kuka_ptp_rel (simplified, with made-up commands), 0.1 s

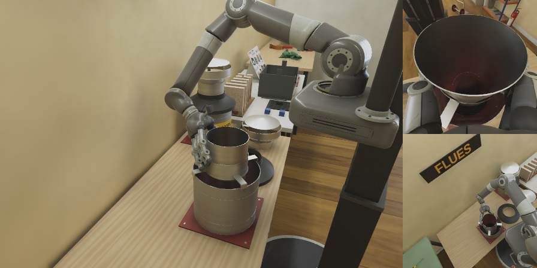R joints 5 67 30 94 -30 90 -85, 367 206 286, -82 12 -56, 14 99 0, 150, tips 0 -87 178, 30 94 176, 0 86 179, -30 94 176. Torso joints 944. Camera -60 932 809, 51 -72 -47, -82 -58 0

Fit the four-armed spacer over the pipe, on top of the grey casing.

PTP_REL {A1 -0.22, A2 0.68, A3 -0.17, A4 -0.52, A5 -0.07, A6 -0.20, A7 0.02}
GRIP(134.9)
